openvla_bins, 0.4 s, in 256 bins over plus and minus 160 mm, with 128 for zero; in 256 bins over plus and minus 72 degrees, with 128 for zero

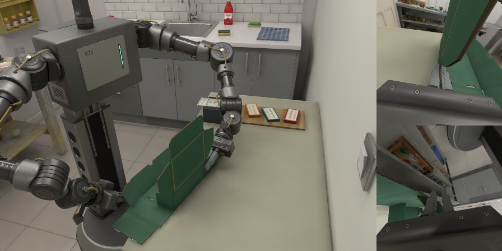R -219 235 992, 44 25 86, -82 -27 50, 14. L 61 142 1056, -51 73 -47, -82 -25 51, 3. Base. Camera 734, -5 -84 -53

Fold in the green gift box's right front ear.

168 116 104 128 124 126 32 128 128 128 128 128 128 0 128 128 128
